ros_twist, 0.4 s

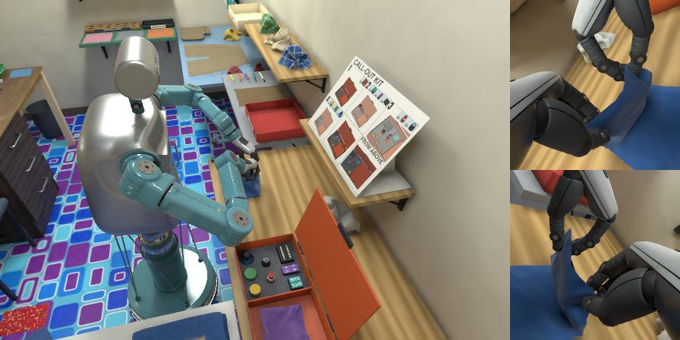R 436 11 93, 10 9 -99, 86 49 14, 0, tips 17 45 122, 23 56 124, 4 55 124. L 451 102 86, 8 -10 -99, -79 60 -12, 0, tips 16 -42 123, 20 -57 125, 4 -57 124. Base. Camera 234 -949 1012, 17 73 -66, 97 -23 0

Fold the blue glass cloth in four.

right_twist: {linear: {x: -0.089, y: 0.009, z: -0.049}, angular: {x: 0.05, y: -0.14, z: -0.01}}
right_gripper: {position: 0.000}
right_thumb: {thumb_x: 0.000, thumb_y: 0.000, thumb_z: 0.000}
right_index: {index_x: 0.000, index_y: 0.000, index_z: 0.000}
right_middle: {middle_x: 0.000, middle_y: 0.000, middle_z: 0.000}
left_twist: {linear: {x: -0.076, y: 0.009, z: -0.042}, angular: {x: 0.01, y: -0.18, z: -0.09}}
left_gripper: {position: 0.000}
left_thumb: {thumb_x: 0.000, thumb_y: 0.000, thumb_z: 0.000}
left_index: {index_x: 0.000, index_y: 0.000, index_z: 0.000}
left_middle: {middle_x: 0.000, middle_y: 0.000, middle_z: 0.000}
cmd_vel: {linear: {x: 0.000, y: 0.000}, angular: {z: 0.000}}
